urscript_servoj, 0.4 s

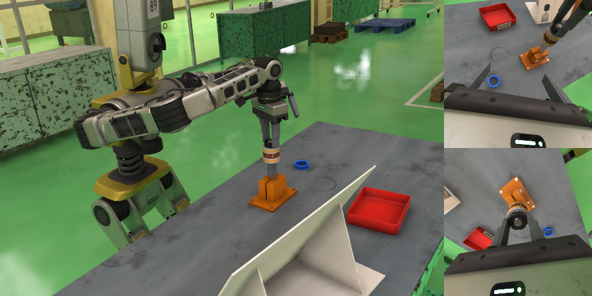R joints 105 -1 -85 62 -79 101 3, 476 49 192, 0 0 -100, -87 48 0, 37. L joints 41 81 -21 131 -87 61 6, 414 228 194, 56 -49 -67, -66 -75 0, 110. Torso joints 360. Base. Camera 990 -915 663, -53 74 -40, 83 55 -9
servoj([1.8297, -0.0196, -1.4814, 1.0759, -1.3821, 1.7671, 0.0606]) # right
rq_move(170) # right
servoj([0.7140, 1.4164, -0.3724, 2.2881, -1.5165, 1.0728, 0.1081]) # left
rq_move(0) # left
set_torso([0.360])
set_base([0.000, 0.000, 0.0000])

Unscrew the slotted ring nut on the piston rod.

servoj([1.8063, -0.0137, -1.4415, 1.0879, -1.4189, 1.7874, -0.8287]) # right
rq_move(193) # right
servoj([0.7150, 1.4158, -0.3724, 2.2889, -1.5171, 1.0739, 0.1092]) # left
